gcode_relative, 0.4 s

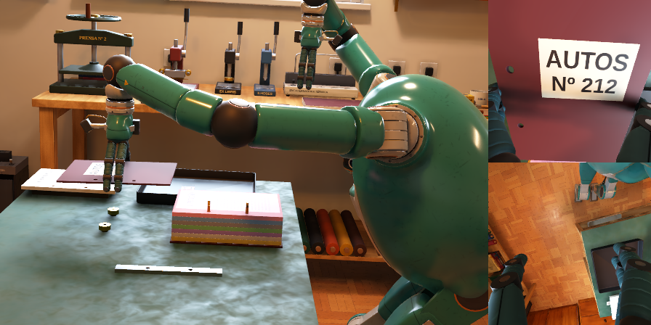R 308 -226 281, 0 0 -100, 0 100 0, 126, tips 0 -75 146, 12 74 147, -12 74 147. L 640 309 105, 0 0 -100, 23 -97 1, 126, tips 0 95 131, 12 -95 133, -12 -96 133. Base. Camera 69 1699 538, 20 -95 -25, -97 -22 5

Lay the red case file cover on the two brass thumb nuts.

T2 G91 G1 X19.7 Y2.4 Z-58.8 A0.0 B-0.2 C0.2 S126.1
